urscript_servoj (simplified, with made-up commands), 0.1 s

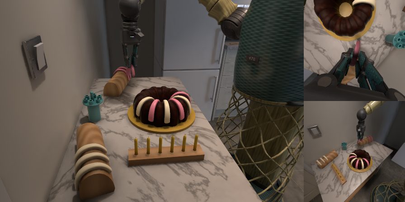R joints 144 41 28 116 -61 -60 -37, 658 -279 203, 1 -2 -100, 99 -13 1, 18. Torso joints 662. Base. Camera 1012 528 462, -45 -77 -46, -87 49 2
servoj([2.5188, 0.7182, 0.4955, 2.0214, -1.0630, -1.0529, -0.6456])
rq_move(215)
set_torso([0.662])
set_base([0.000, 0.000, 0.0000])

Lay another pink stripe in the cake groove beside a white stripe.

servoj([2.4586, 0.7074, 0.5810, 2.0196, -1.0797, -1.0687, -0.9039])
rq_move(224)
set_base([0.000, 0.000, 0.0001])
